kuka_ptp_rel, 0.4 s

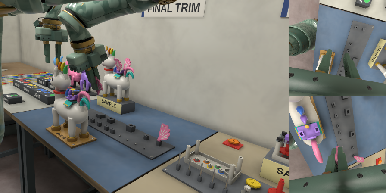R joints 110 30 -109 130 -138 94 -11, 406 -101 195, 36 -2 -93, 93 -6 36, 3. L joints 100 47 -88 117 132 -115 15, 422 188 241, 0 0 -100, 100 -7 0, 30. Torso joints 338. Base. Camera -50 -652 355, 77 59 -25, 62 -78 8

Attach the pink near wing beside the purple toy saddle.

R: PTP_REL {A1 0.69, A2 -10.45, A3 3.68, A4 2.27, A5 1.08, A6 6.37, A7 8.49}
R: GRIP(0.0)
